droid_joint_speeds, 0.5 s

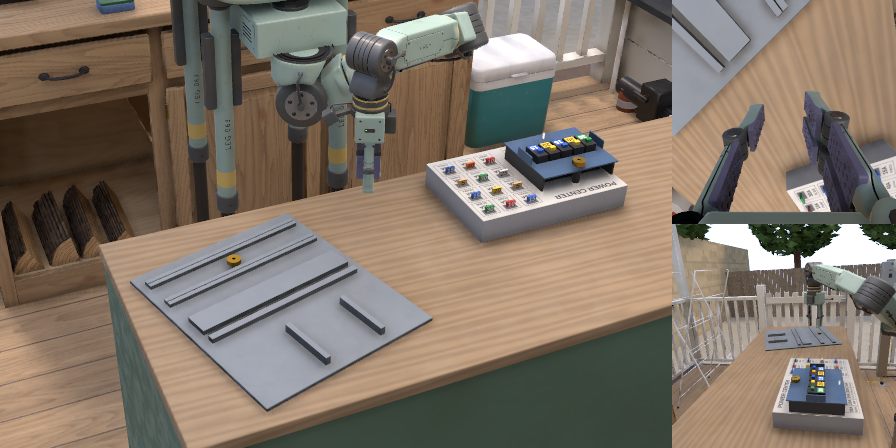R joints -64 116 64 116 56 100 54, 590 -19 1011, 0 1 -100, -90 43 0, 38. Torso joints 587. Base. Camera 2031 -745 2005, -75 34 -56, 41 91 2

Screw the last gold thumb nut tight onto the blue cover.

[0.70, 0.00, 0.07, -0.11, 0.04, 0.00, -0.94, 0.68, 0.000, 0.000, 0.000, 0.000]
